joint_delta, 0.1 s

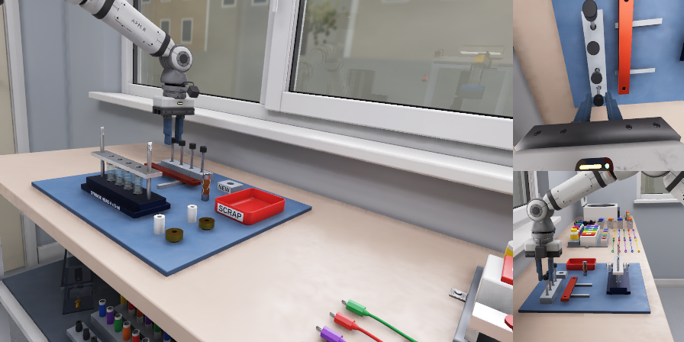R joints 8 41 76 0 62 -97, 692 -87 97, 1 0 -100, -100 2 -1, 25. Torso joints 429. Base. Camera 68 -847 284, 78 57 -26, 61 -79 10

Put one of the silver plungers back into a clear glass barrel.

R500501499500500500486 B500500500
